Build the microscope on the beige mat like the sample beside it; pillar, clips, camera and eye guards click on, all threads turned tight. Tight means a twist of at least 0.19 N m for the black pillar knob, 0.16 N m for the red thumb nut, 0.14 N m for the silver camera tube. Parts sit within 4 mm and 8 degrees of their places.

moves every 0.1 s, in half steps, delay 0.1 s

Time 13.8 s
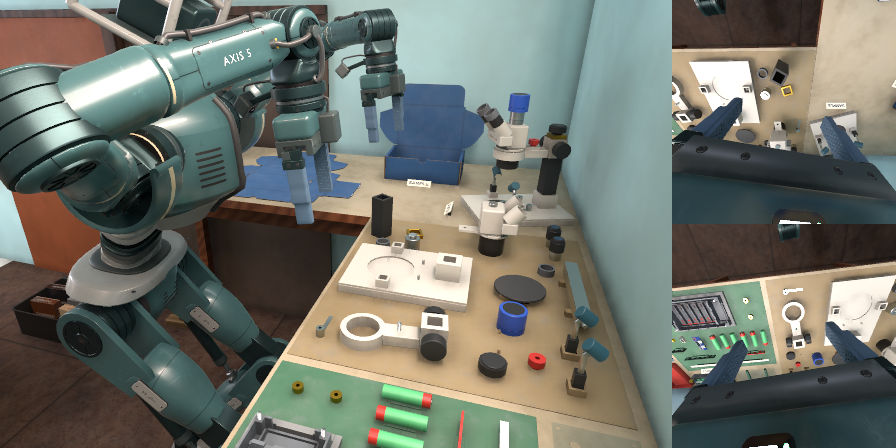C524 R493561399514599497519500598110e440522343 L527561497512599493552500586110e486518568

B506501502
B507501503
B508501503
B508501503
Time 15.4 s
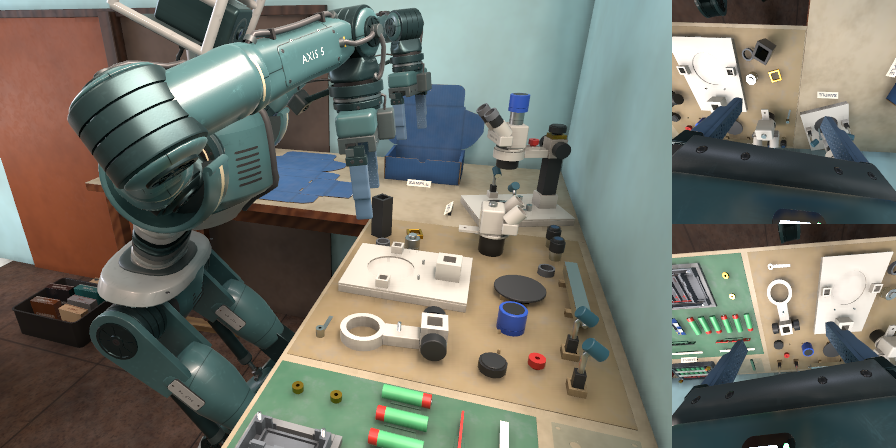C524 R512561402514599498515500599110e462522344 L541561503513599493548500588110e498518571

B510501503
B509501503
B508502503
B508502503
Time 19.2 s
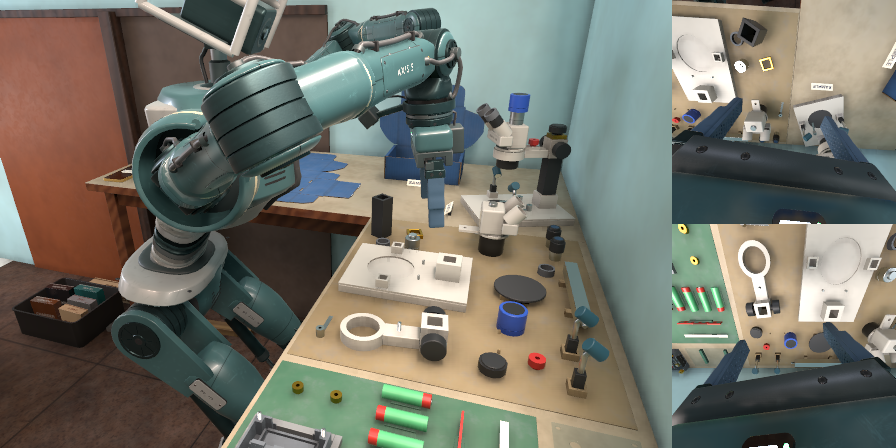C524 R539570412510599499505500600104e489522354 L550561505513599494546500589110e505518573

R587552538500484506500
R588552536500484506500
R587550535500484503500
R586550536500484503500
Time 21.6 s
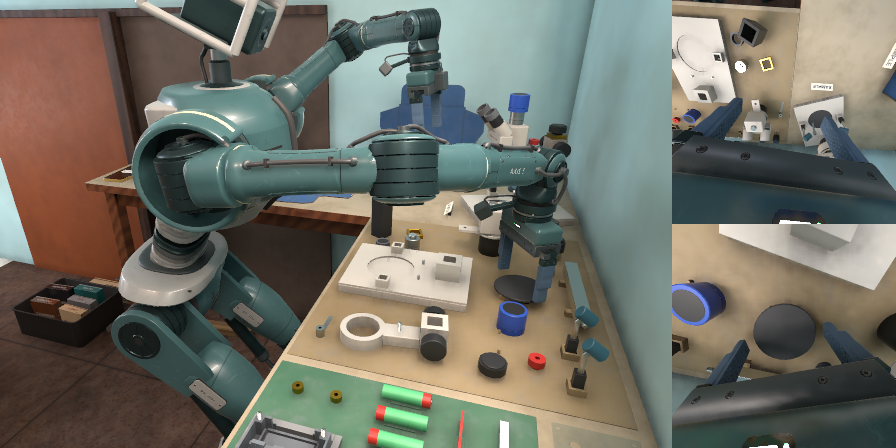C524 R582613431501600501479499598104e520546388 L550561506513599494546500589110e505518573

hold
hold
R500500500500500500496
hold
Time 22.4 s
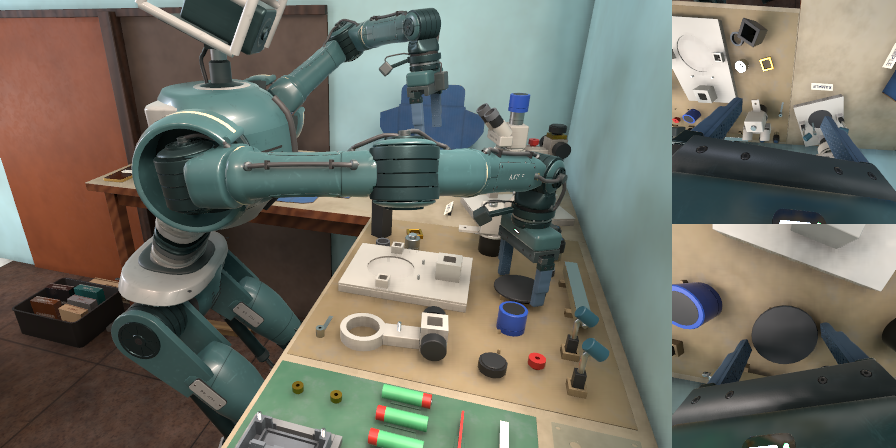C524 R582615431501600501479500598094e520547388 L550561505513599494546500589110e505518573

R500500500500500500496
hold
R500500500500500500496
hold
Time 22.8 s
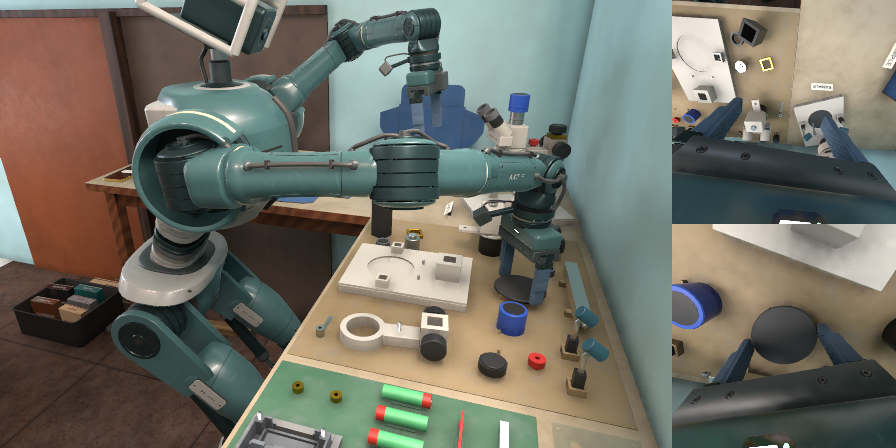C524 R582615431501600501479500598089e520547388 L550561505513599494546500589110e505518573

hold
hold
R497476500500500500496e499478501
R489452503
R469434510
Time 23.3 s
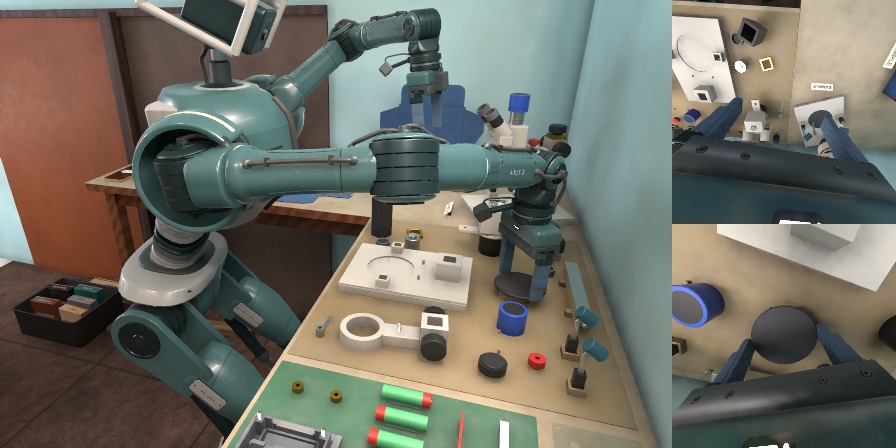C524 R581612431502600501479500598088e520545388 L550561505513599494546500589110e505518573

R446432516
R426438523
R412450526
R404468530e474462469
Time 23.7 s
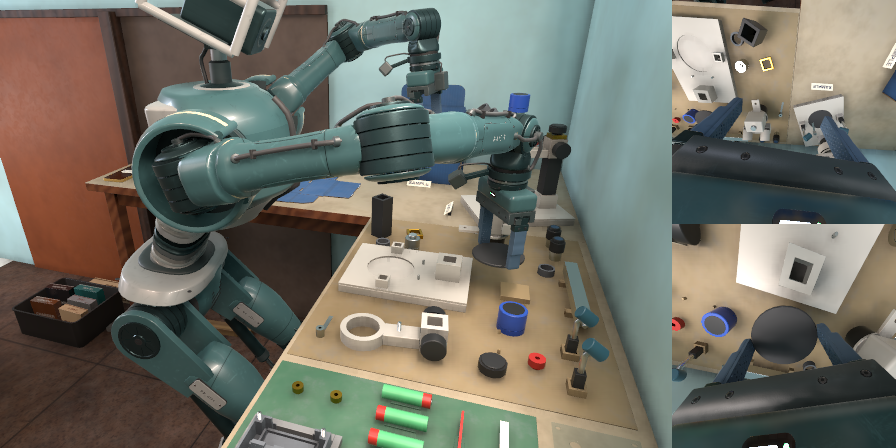C524 R568598435502600501479500598088e516536382 L550561505513599494546500589110e505518573

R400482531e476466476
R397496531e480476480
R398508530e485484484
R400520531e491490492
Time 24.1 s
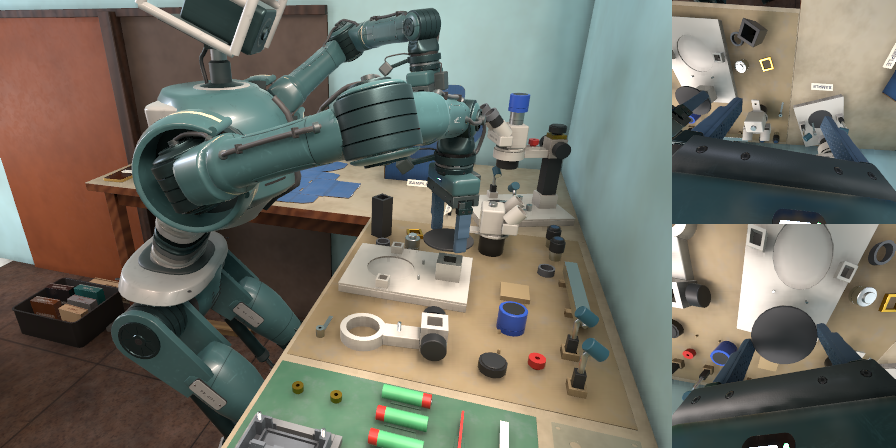C524 R544596442502600501479500598085e510528375 L550561505513599494546500589110e505518573

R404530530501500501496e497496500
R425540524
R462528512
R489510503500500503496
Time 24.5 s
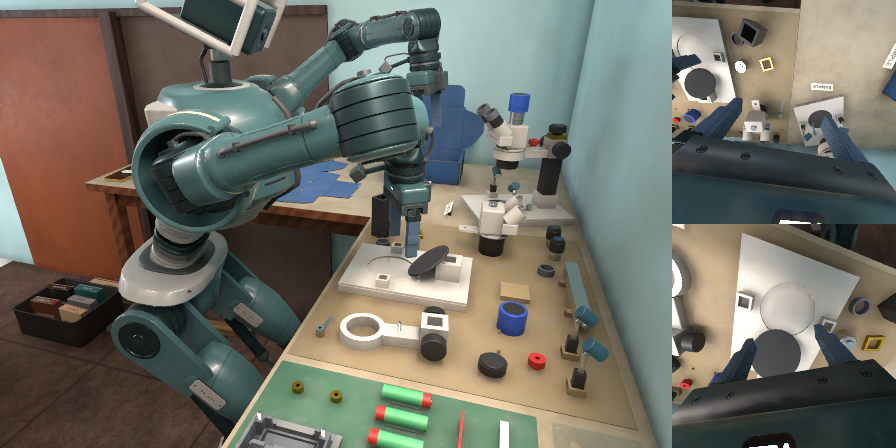C524 R528602447502600501479499598081e510528375 L550561506513599494546500589110e505518573

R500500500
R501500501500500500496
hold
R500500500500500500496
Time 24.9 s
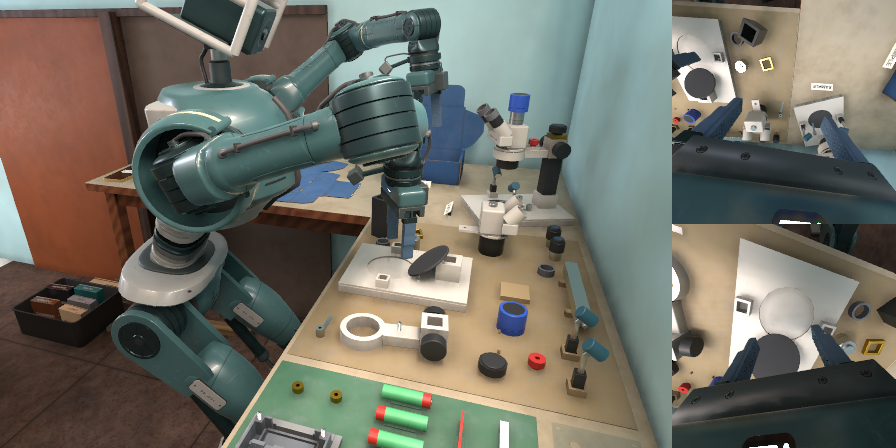C524 R528602447501600501479499598073e510528375 L550561505513599494546500589110e505518573

R500500500500500500531
hold
hold
hold
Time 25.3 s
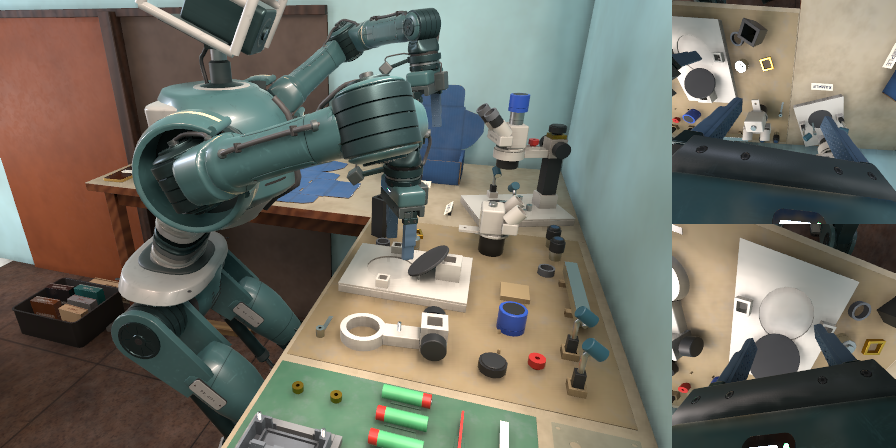C524 R528602447501600501479499598090e510528375 L550561505513599494546500589110e505518573

hold
hold
hold
hold
R508494500502508491500
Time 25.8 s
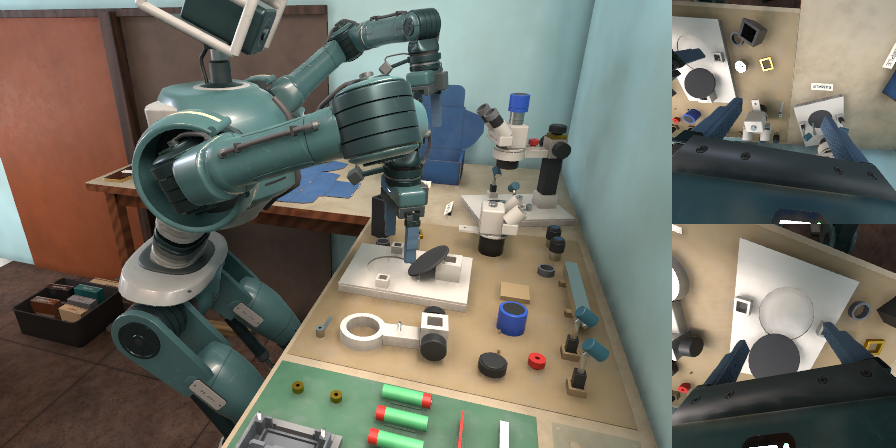C524 R528602447501600501479499598104e510528375 L550561505513599494546500589110e505518573

R517488496503516481500
R521484495503522473500
R525482496502526467500
R525482493501528466500
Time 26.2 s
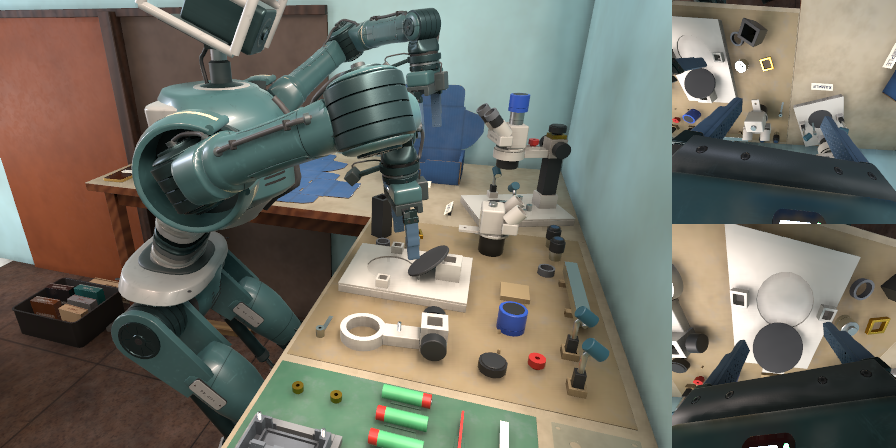C524 R533599446520598502495499600104e508524374 L550561505513599494546500589110e505518573

R525482493499530465500
R522480493498528466500
R522480493495528466500
R524482492494528468500e502470537
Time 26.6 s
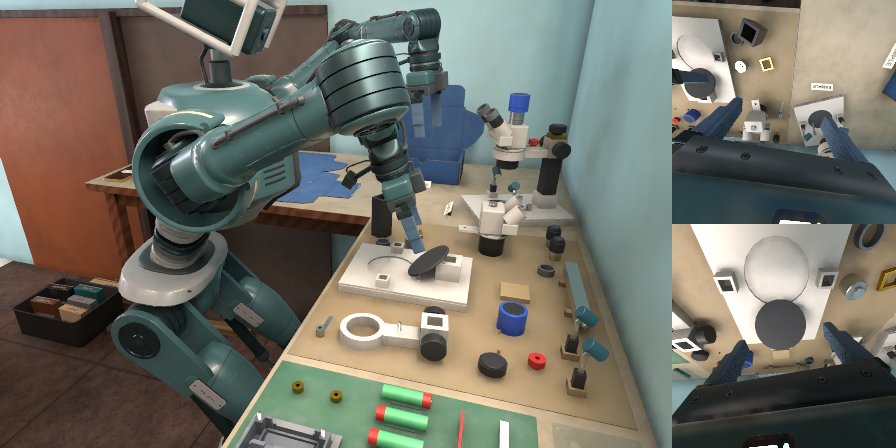C524 R538595445544590494516499599104e507518378 L550561505513599494546500589110e505518573

R522484490494526471500
R518494492495518479500
R511506494496510486500
R505512497498506493500
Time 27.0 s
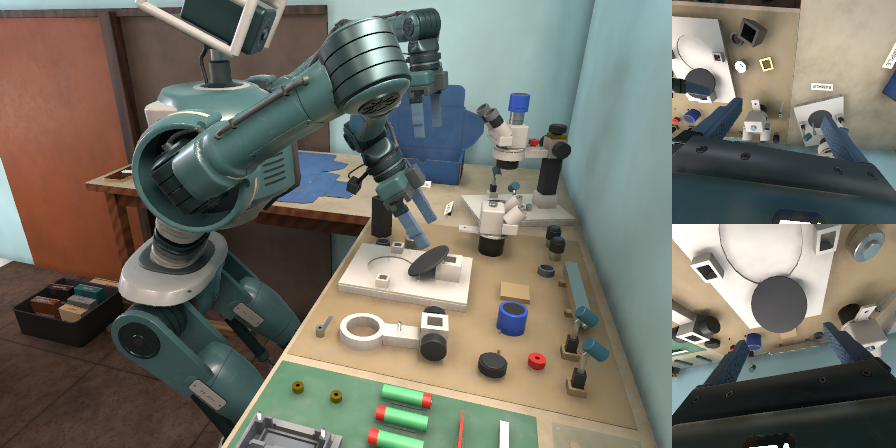C524 R541593443556582485529498596104e507515383 L550561505513599494546500589110e505518573

R501514499
R500510500
R500506500
hold
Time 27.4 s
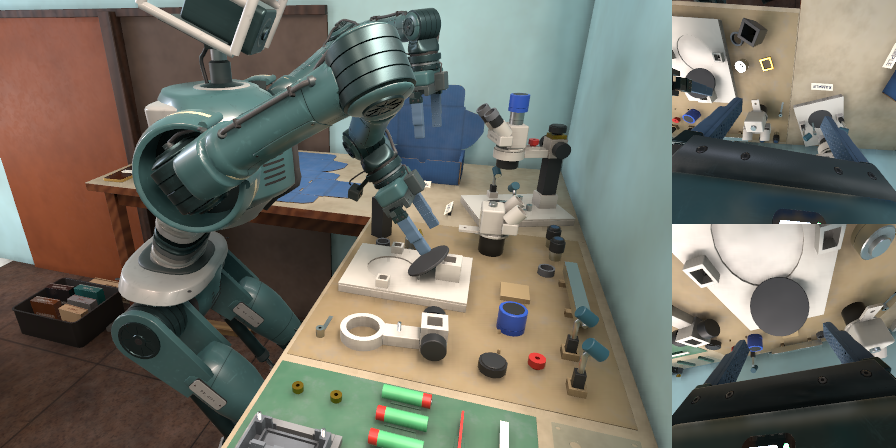C524 R542596443557580483531498595104e509516385 L550561505513599494546500589110e505518573

R500502500
hold
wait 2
R499518501
R499536501
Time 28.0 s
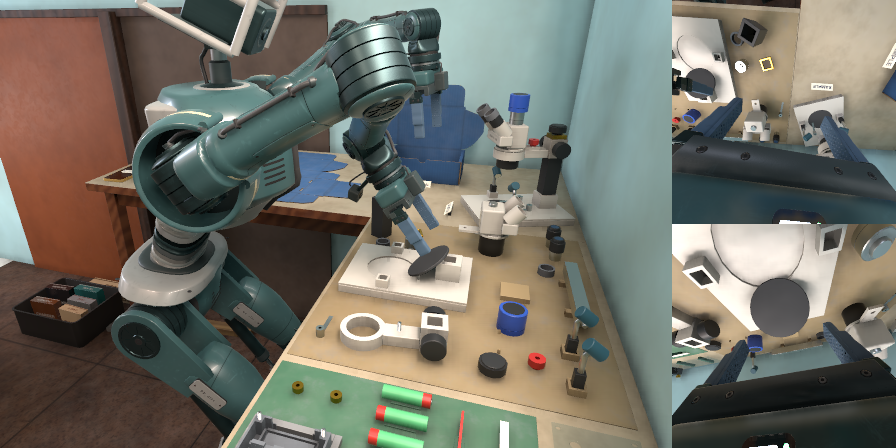C524 R542596443557580483530498595104e509516385 L550561505513599494546500589110e505518573

R497542500
R497536500e513516512
R499530501e511512512
R500526500
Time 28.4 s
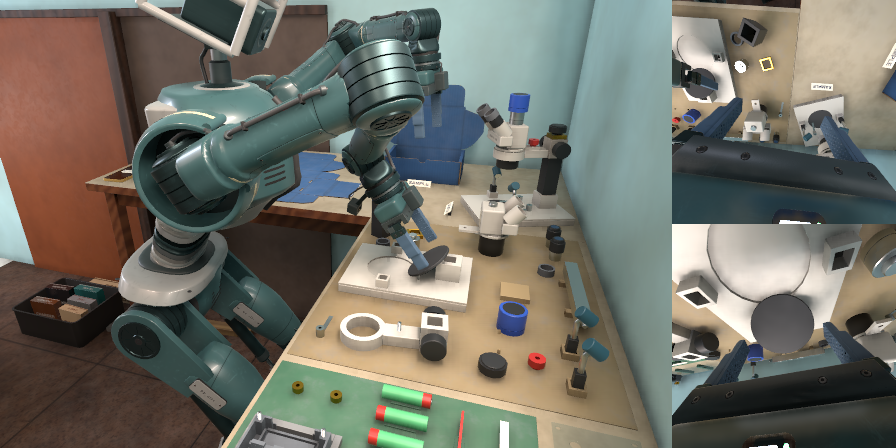C524 R541605443557581483531498595104e513521388 L550561505513599494546500589110e505518573

hold
R500504500
hold
R500500500500500500496
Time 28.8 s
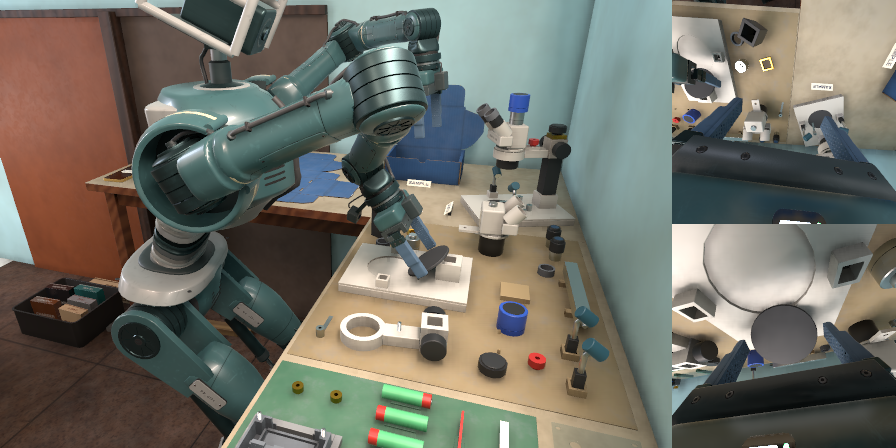C524 R541607443557581483531498595104e514522389 L550561506513599494546500589110e505518573

hold
R500500500500500500496
hold
R500500500500500500496
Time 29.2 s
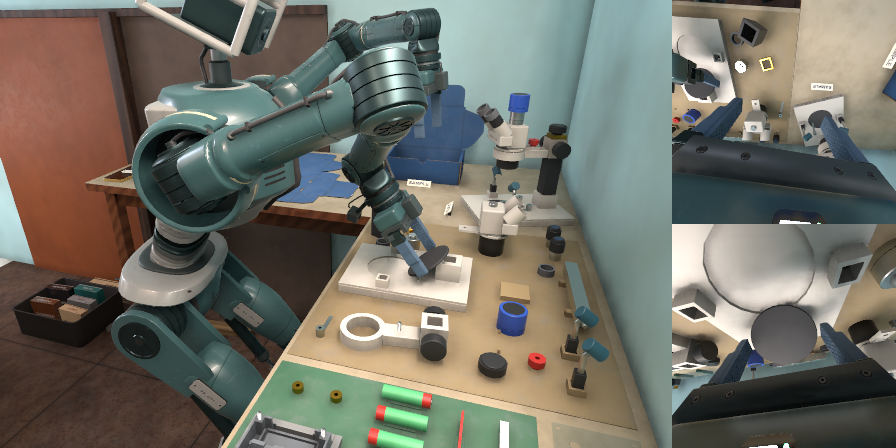C524 R541607443557581483531498595096e514522389 L550561505513599494546500589110e505518573

hold
R500500500500500500496
hold
R500500500500500500496
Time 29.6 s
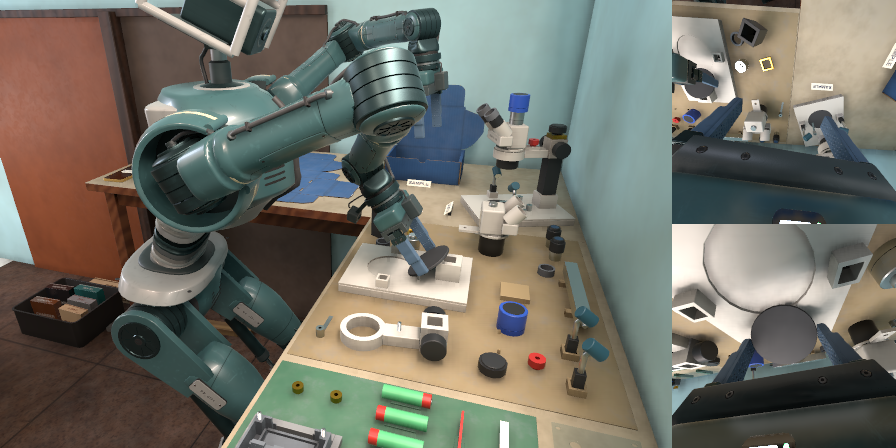C524 R541607443557581483531498595088e514522389 L550561505513599494546500589110e505518573

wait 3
R500500500500500500496
hold
hold
R500486500500498503500
R496472502502496504500
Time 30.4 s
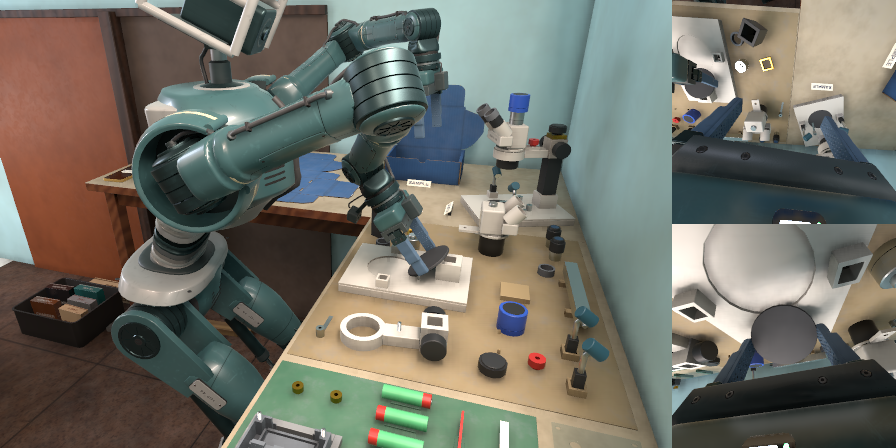C524 R541606443556581484530498595086e513522388 L550561506513599494546500589110e505518573

R488476505503490511500
R479490508505482521500
R472500510504476528500
R471504512505474531500
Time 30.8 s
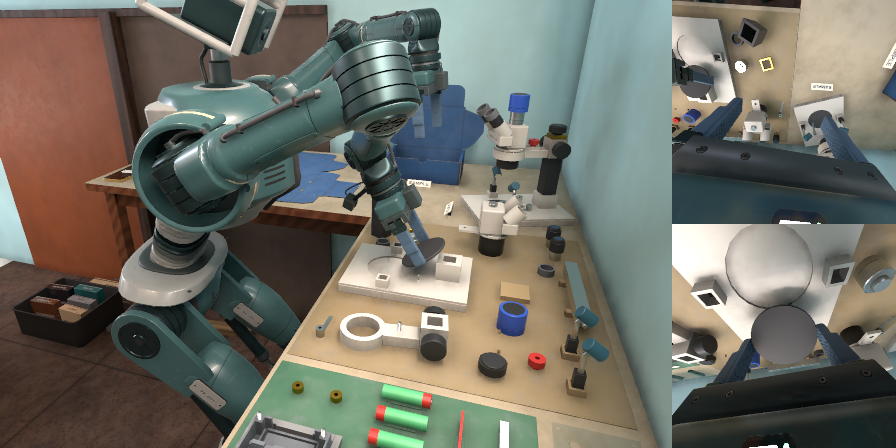C524 R537603445546588492518499598086e510520382 L550561505513599494546500589110e505518573

R471508512506474532500e490508472
R472508510505474534500
R471506509500472533500
R469506507499472531500
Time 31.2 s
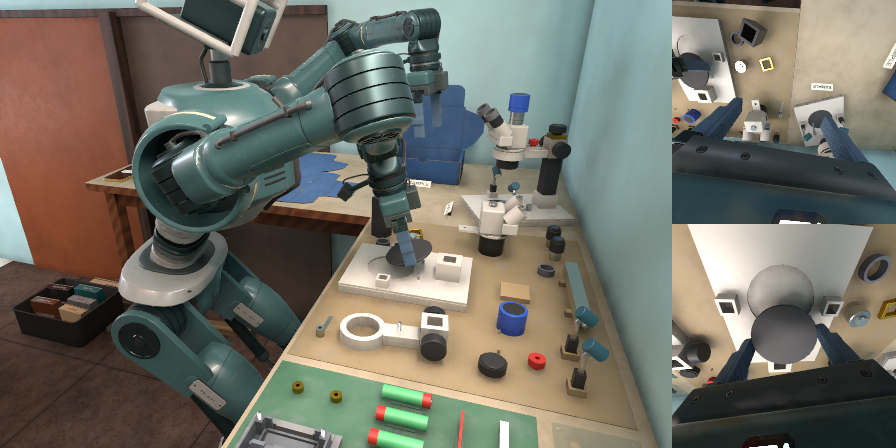C524 R532604446527596501501499600086e508522377 L550561505513599494546500589110e505518573

R469506507498474533500
R471510506496476531500
R479516505497482521500
R489520501498490511500
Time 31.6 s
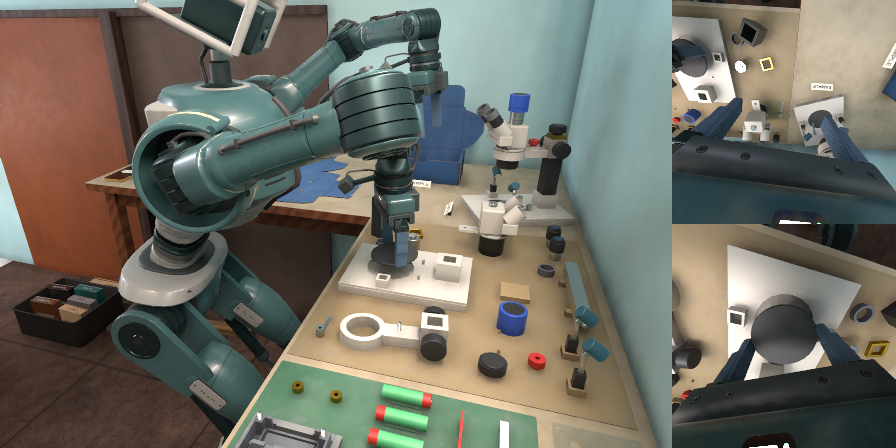C524 R525606448504600502482499598086e510526376 L550561506513599494546500589110e505518573

R496516499499496504500
R500512500
R500508500
R500506500
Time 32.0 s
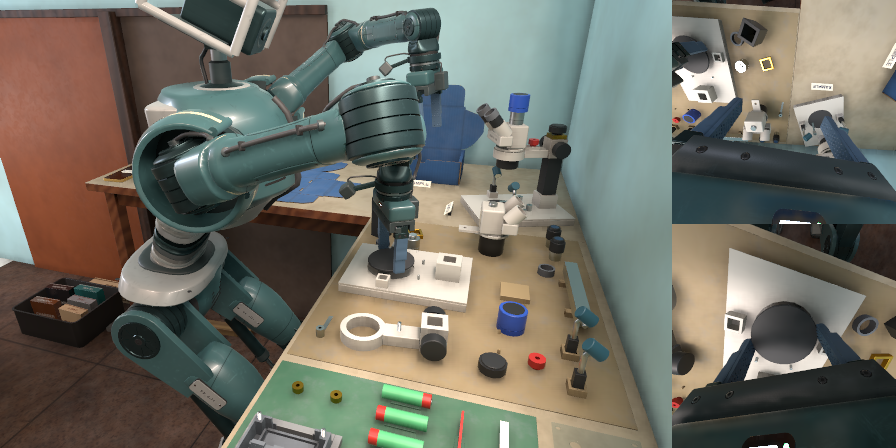C524 R525610448501600501480499598086e512529377 L550561505513599494546500589110e505518573

hold
hold
hold
R500506500
R500512500
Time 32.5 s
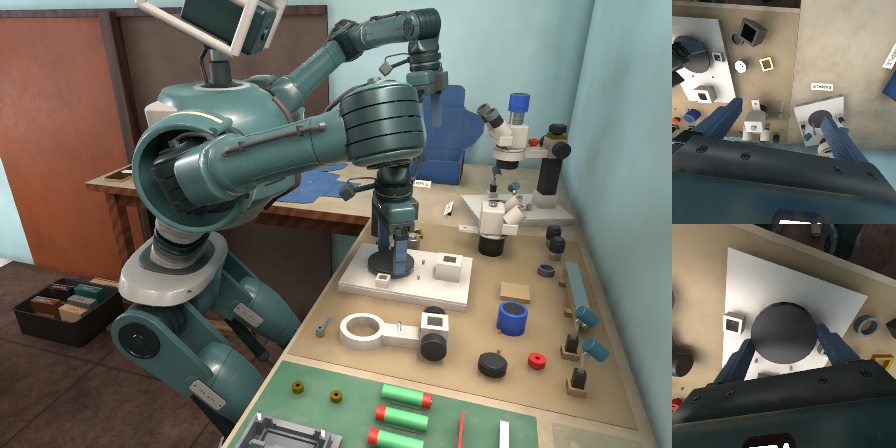C524 R525611448501600501480499598086e512530377 L550561505513599494546500589110e505518573

R500512500
R500508500
R500506500
R500506500
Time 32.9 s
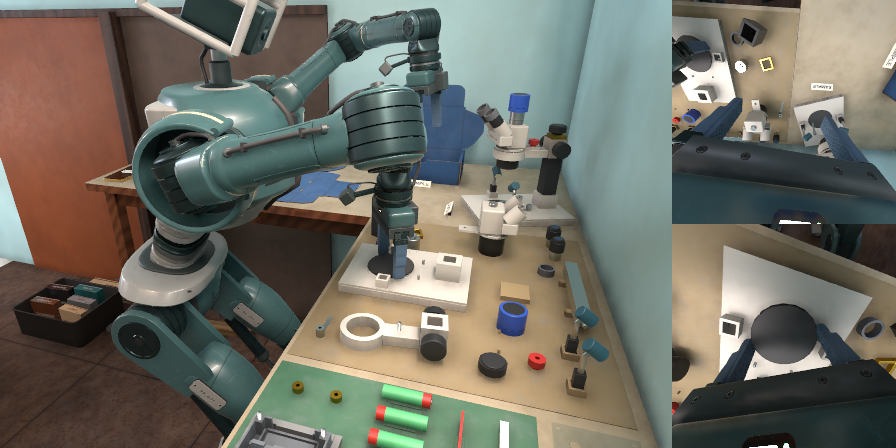C524 R525613448501600501480499598086e513531378 L550561505513599494546500589110e505518573

hold
hold
hold
R499500499500498500512
hold
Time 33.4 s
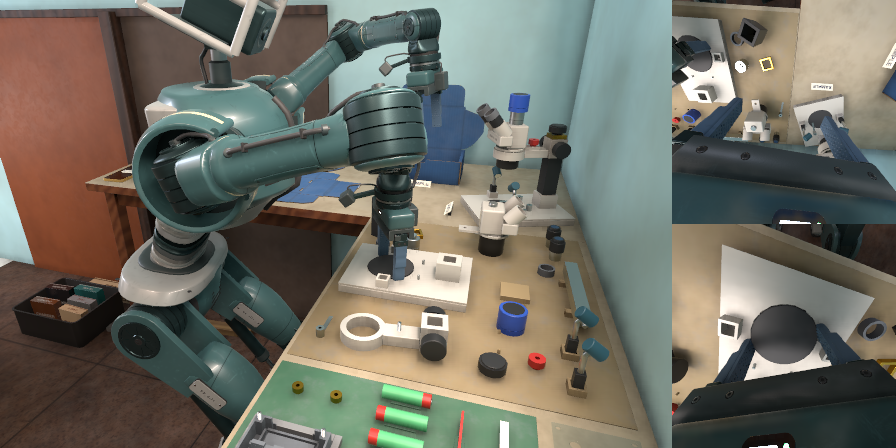C524 R525613448501600501479499598086e513531378 L550561505513599494546500589110e505518573

R500500500
hold
R501484499 L494506486499502499460
R501456496500502500500e485474492 L478514462499508499460
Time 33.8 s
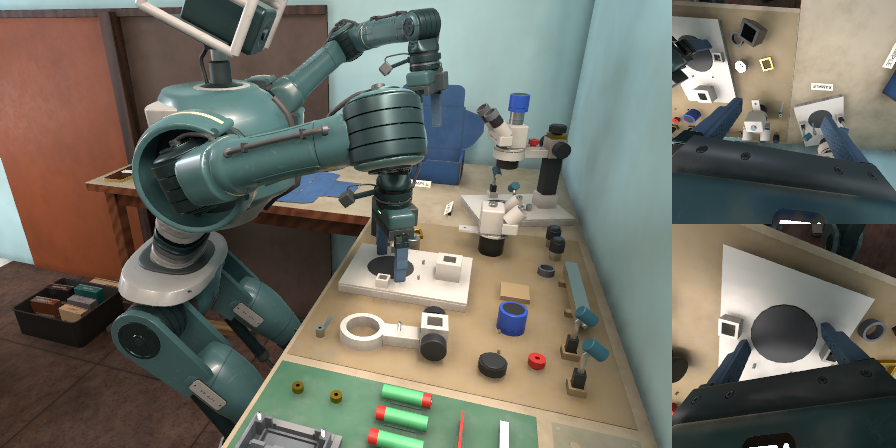C524 R524613448501600501479499598098e513531378 L550561505513599493546500589110e505518573

R504436477501504499500e470464473 L465522437498514496460
R510430447501506496500 L454528419495518493460
R515434423501506493500 L451530411494520492460
R518440411501508493500 L451532408494522492460e526486453
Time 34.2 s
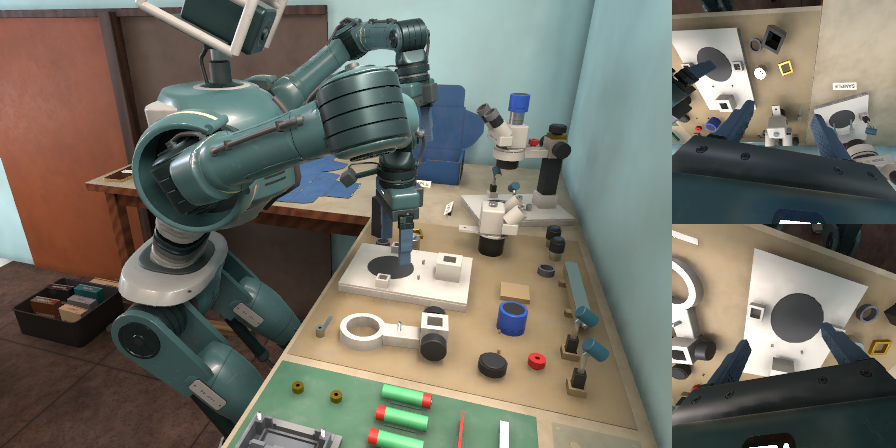C524 R526600440504600502482499598098e506525371 L542566491516598490555500583075e508516568

R517444406501510490500 L451532408492526491460e525484448
R519446404501510490500 L450532409491528492466e525488445
R520446403501510490500 L448532408491528492500
R520448405500510492500 L451532408491528492500
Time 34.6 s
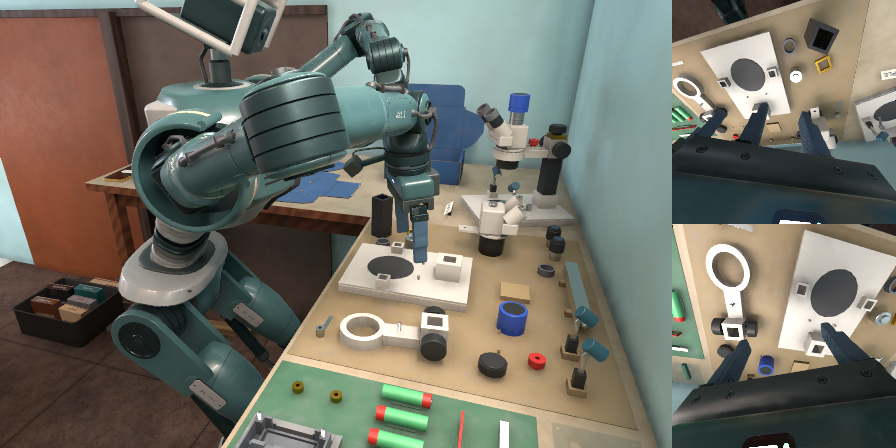C524 R531587419511599502489499599098e490524354 L532573470520596481570499571039e514513557

R518450411500510492500 L451532408488530492500
R515454420498508493500e446510468 L449532407487530494500e523500426
R513464437498506496500e459506480 L449532407487530494500e518500422
R509476457500504497500 L450532409487530494500
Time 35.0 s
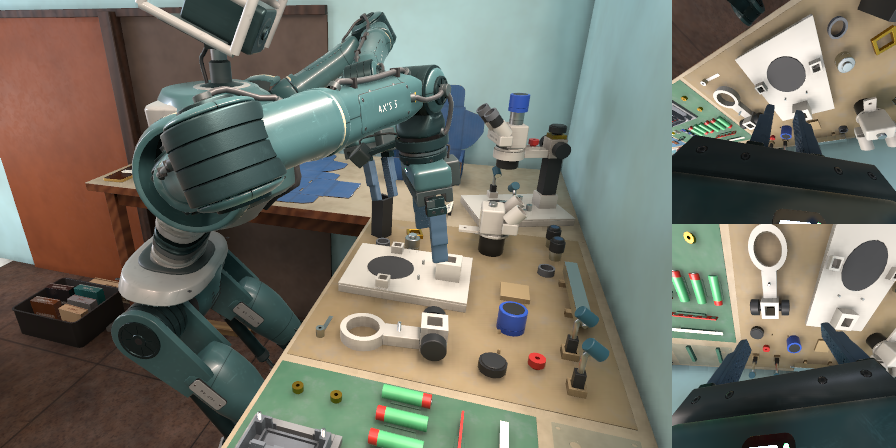C524 R534576401517598501495499600098e476528344 L521580450520593469584500554027e520513541

R506486473 L448530408487530494500
R505492483 L448530405488530495500
R504494490499500499500 L449532407488528495500e508518413
R503496494 L451532408487528496500e502520416
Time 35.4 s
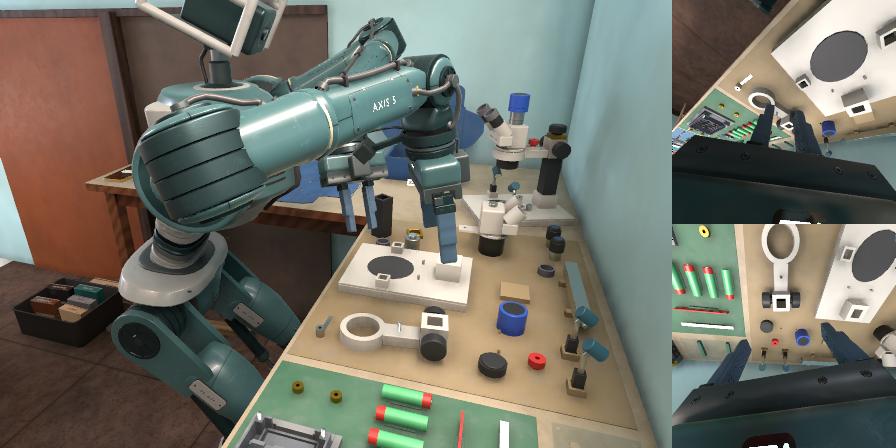C524 R536574395518598501497499600098e472529342 L509587429516589458594499534027e524516523

L450530409489526498500
L448530408489524498500
L454534416490520499500
L464540433491516498500
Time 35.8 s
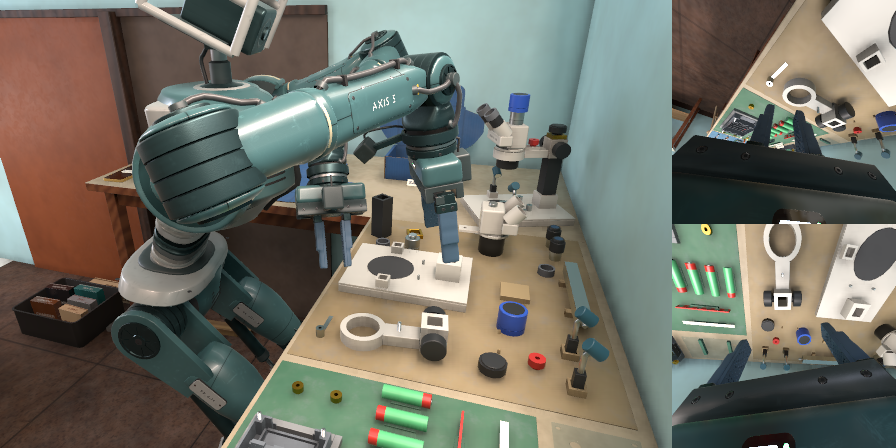C524 R536573395519598501497500600098e472529342 L498594409508585448599500515027e524521504

R500500500 L475540453493512499500e490526451
L487536475
L498528490499502499500
L501520499
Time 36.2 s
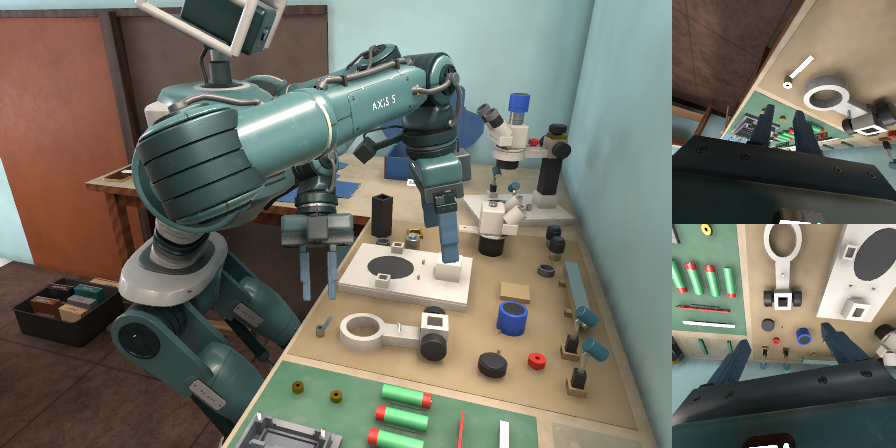C524 R536573394519598501497500600098e472529342 L493602400505583445600499508027e522527493

L500512500
L500508500
hold
hold
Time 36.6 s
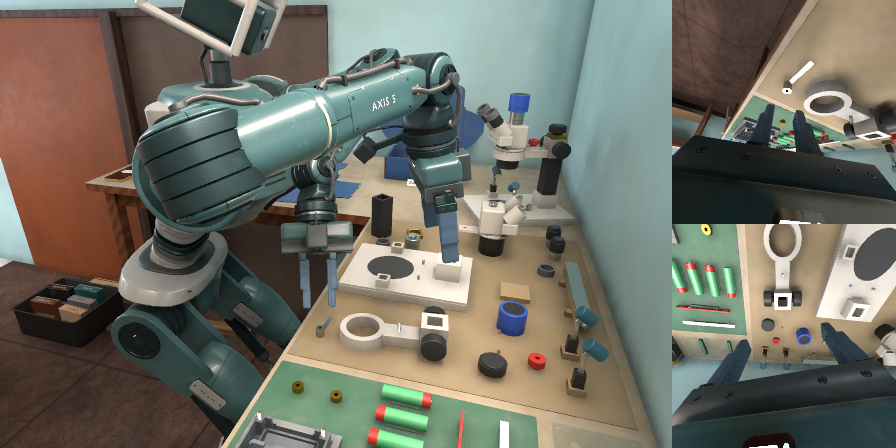C524 R536573395519598501497500600098e472529342 L493605400505583444600499508027e522529491

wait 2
L501518499499502501500
L500536497
L500540497
L500534497
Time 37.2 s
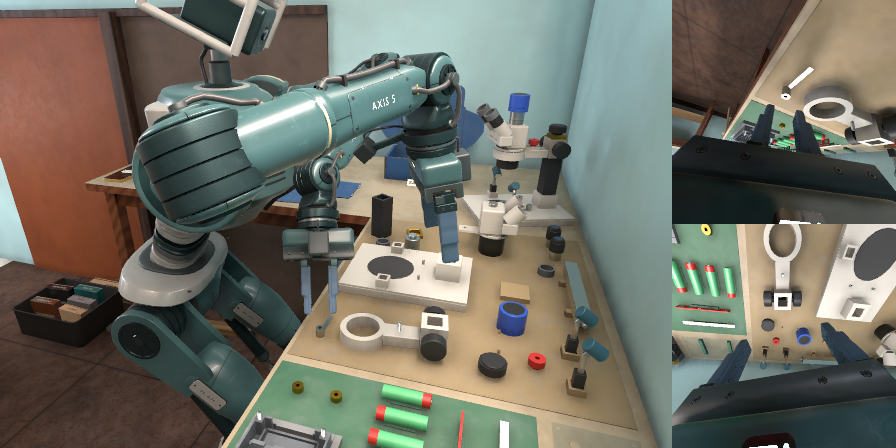C524 R536573395519598501497500600098e472529342 L493609400504583444600500507027e523532491

L499528499
L500524500e505526497
L500514500
hold
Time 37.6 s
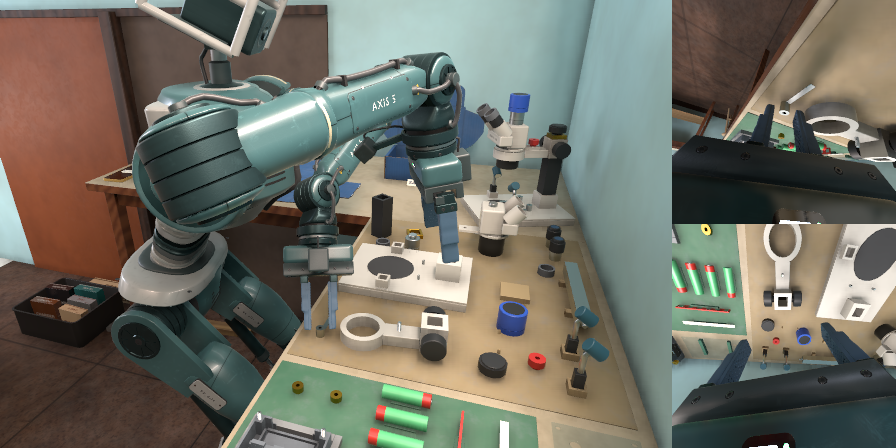C524 R536573394519598501497500600098e472529342 L493615399504583444600500507027e524537489

hold
L500500500500500500472
hold
hold
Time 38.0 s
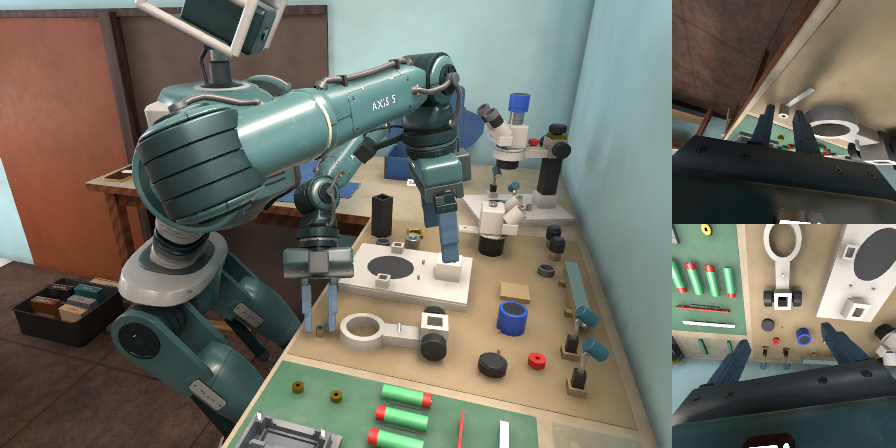C524 R536573395519598501497500600098e472529342 L494616399504583444600499507018e524538489

hold
hold
hold
L503480503500496500500
L510460506500490500500
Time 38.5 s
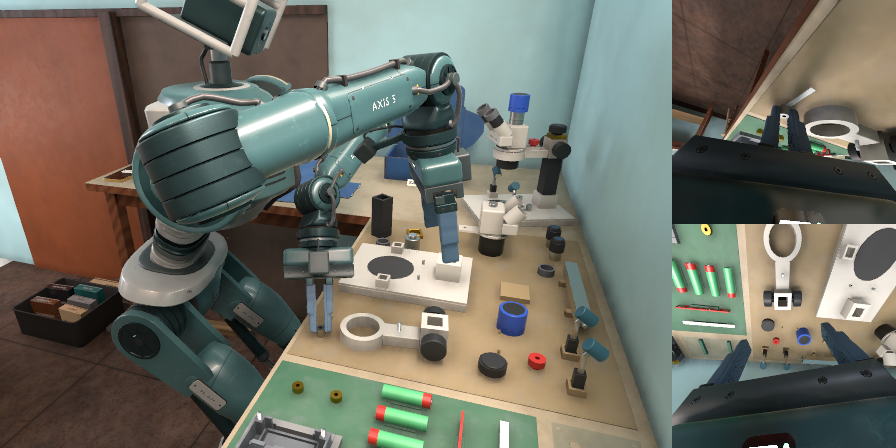C524 R536573394519598501497500600098e472529342 L494616399504583444600500507012e524537490

L527458518500478500500
L541468529500464500500
L550474534500454500500
L554474535500448500500e500476518
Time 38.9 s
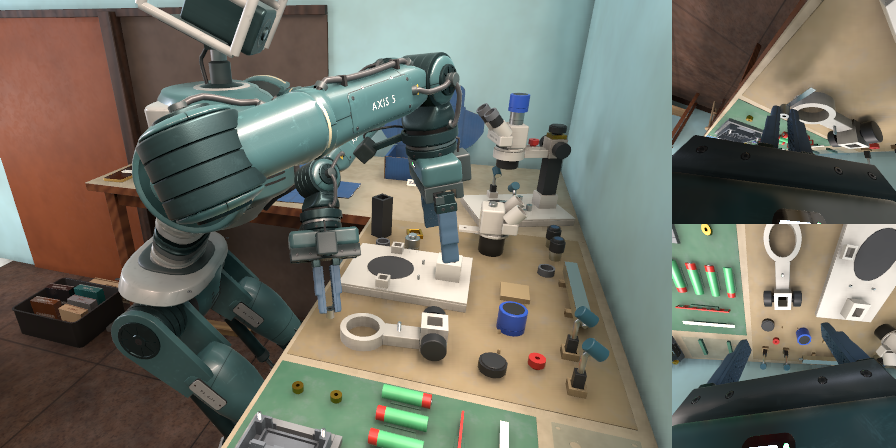C524 R536573395519598501497500600098e472529342 L499608403513583445597500523012e525533494

L552480535500446500500
L550486537501446499500
L550492537501446499500
L549494535500446500500
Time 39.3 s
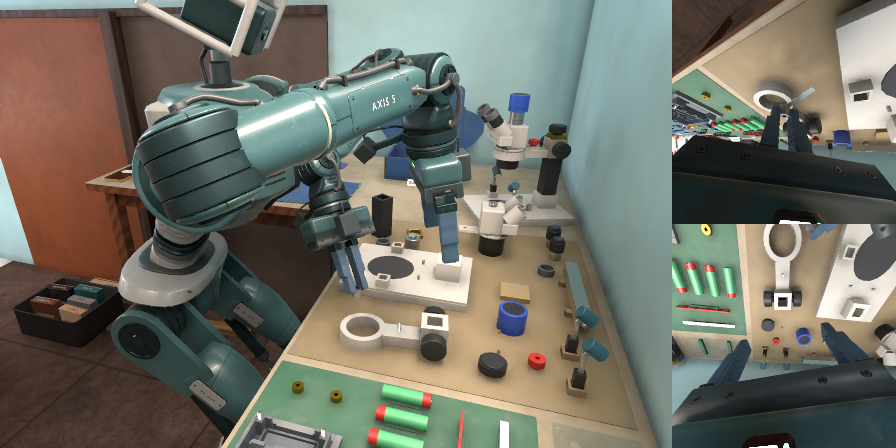C524 R536573395519598501497500600098e472529342 L511603412536582456578500563012e525529497

L547496537500446500500e496490499
L549496538500446500500e494488497
L548498540500446500500
L549498541501446499500
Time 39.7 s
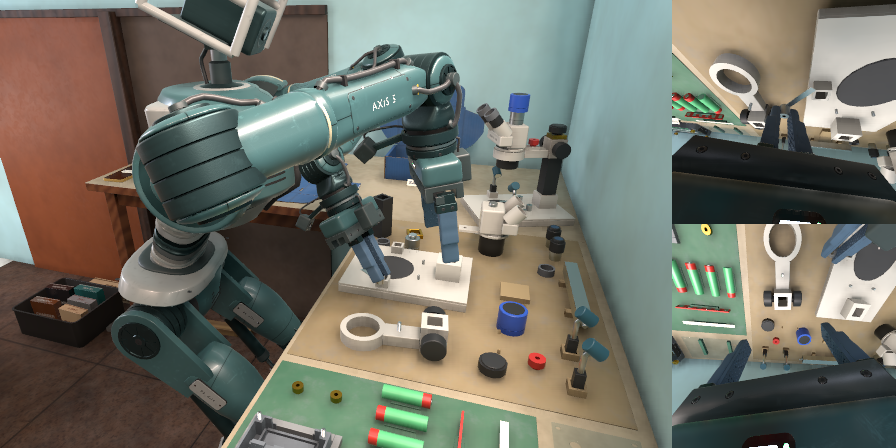C524 R536573394519598501497500600098e472529342 L521602420550582473546501589012e524527497

L551498542501446499500
L549498544500448500500
L549498544500452500500
L548500540500460500500
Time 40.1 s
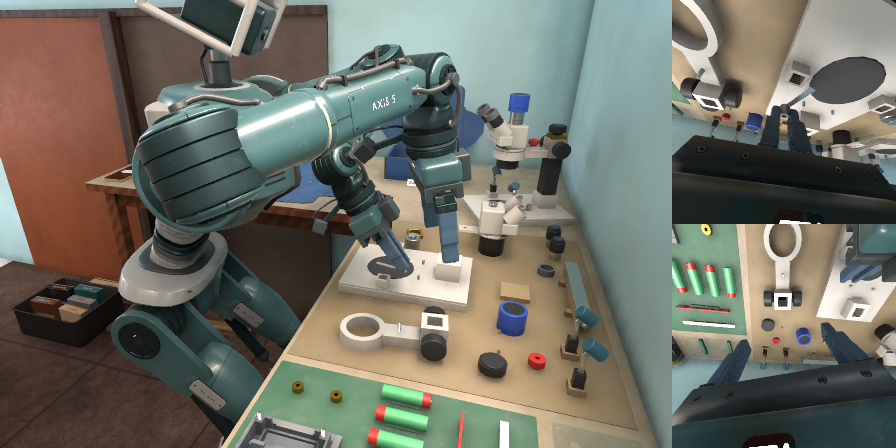C524 R536573394519598501497500600098e472529342 L532602430556582495508501600012e525528498

L533510526500474500500
L515518513500486500500e500504494
L504518504
L500512500
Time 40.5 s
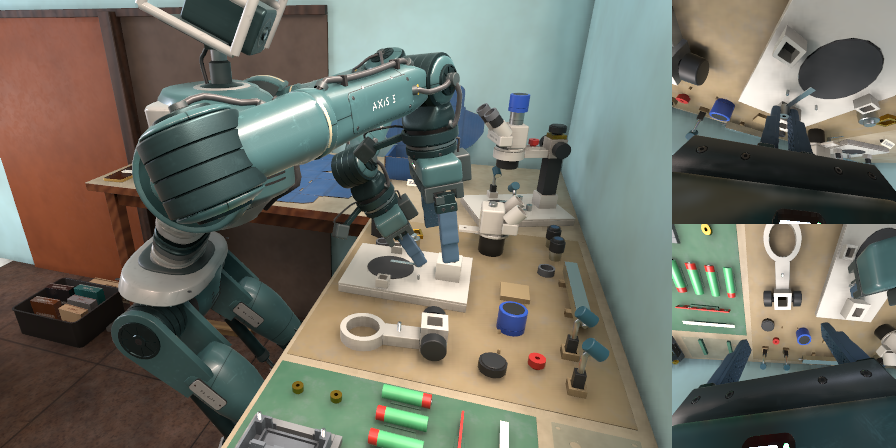C524 R536573395519598501497500600098e472529342 L538604435556583505490501600012e526529499

L500508500
L500506500
hold
hold
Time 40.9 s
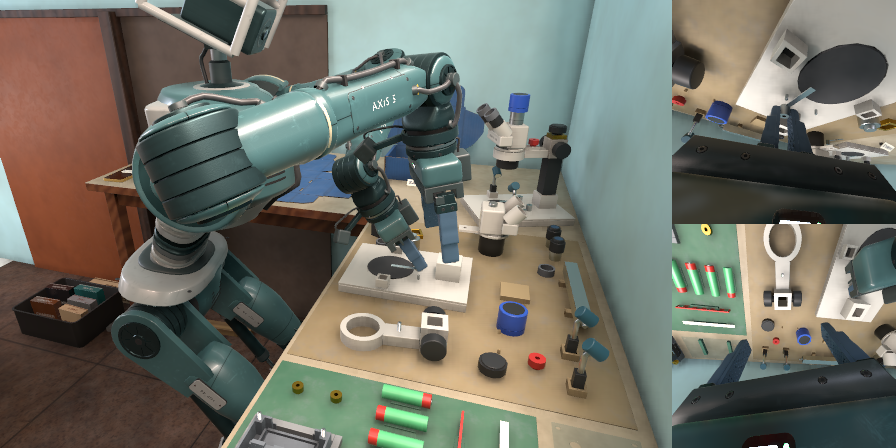C524 R536573395519598501497500600098e472529342 L538606435556582505491501600012e526530499

hold
L499506499
L499510499
L500512500501500501500
L501510501
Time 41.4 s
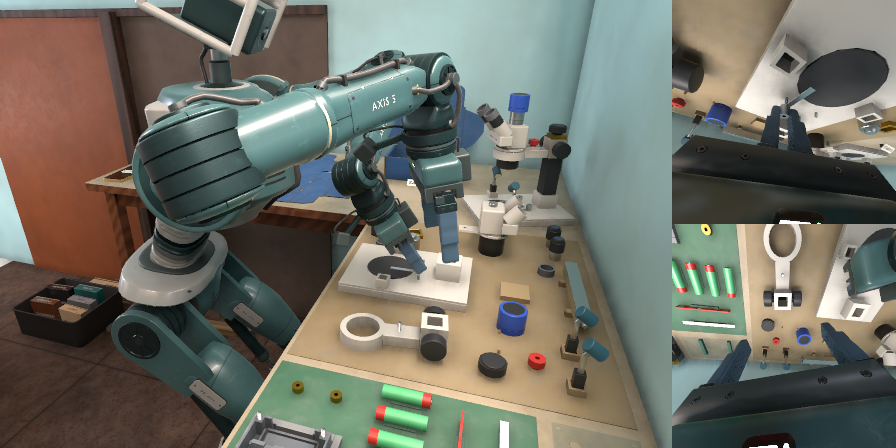C524 R536573394519598501497500600098e472529342 L538607435556583505491501600012e526531498

L500510500
L500508500
hold
hold
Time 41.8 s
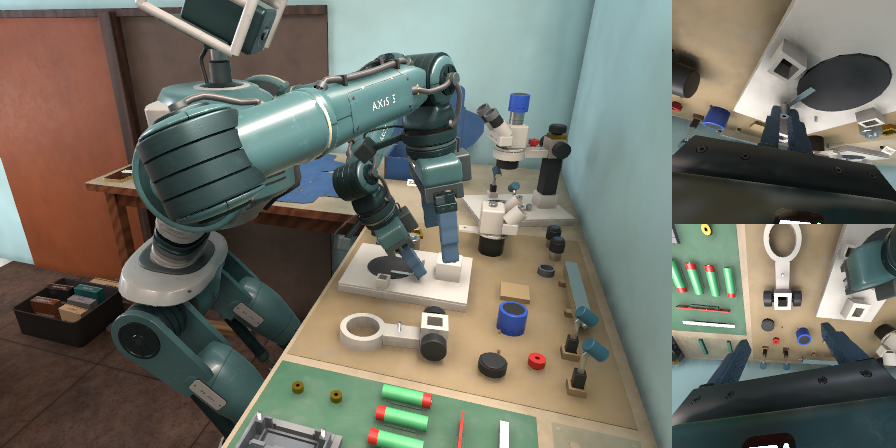C524 R536573395519598501497500600098e472529342 L538609435556583505491500600012e526532498

hold
L500504500
L500508500
L500510500
L500512500499498501500
